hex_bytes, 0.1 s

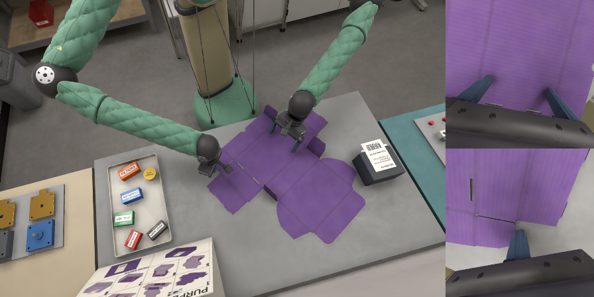R -114 940 333, 0 100 0, -38 -1 -92, 0. L 171 935 450, -20 96 -18, -67 0 74, 110. Base. Camera 1802, -7 91 41, 100 8 0

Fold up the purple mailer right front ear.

8077F97EE800800800FFF800800800800800800000800800800
